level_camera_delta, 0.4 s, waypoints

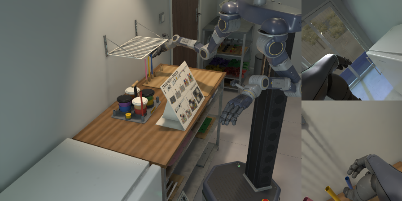R -30 809 2190, -68 67 -29, -40 -1 92, 30, tips 15 24 124, 24 70 125, 7 69 125, -10 41 66, -22 39 60. L 302 722 1091, -36 87 -34, 63 50 59, 96, tips 15 12 123, 21 -106 124, 4 -106 125, -13 -107 122, -28 -104 102. Base. Camera 1009, -2 48 88, 100 5 0

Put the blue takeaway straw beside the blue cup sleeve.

R497505499500500500499t500502500i500498500m500498500r500500500l500500500 L500500500500500500500 B500500500
